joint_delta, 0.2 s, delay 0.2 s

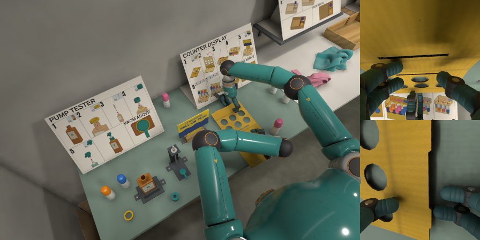R joints 124 44 -109 50 126 -89 26, 615 -196 12, -25 0 -97, 97 -2 -25, 42, tips 0 -33 129, 12 31 131, -12 23 129. L joints 130 12 -91 106 55 -92 27, 432 -159 27, 71 -7 -70, 15 99 5, 42, tips 0 30 145, 12 -29 146, -12 -29 146. Torso joints 376. Base. Camera 99 324 945, 52 -23 -82, -50 -86 -7

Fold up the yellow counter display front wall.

R506510479530515516510485t500511500i500492500m500501502 L493491486485500502494503t500500500i500495503m500500500 T501 B500500500
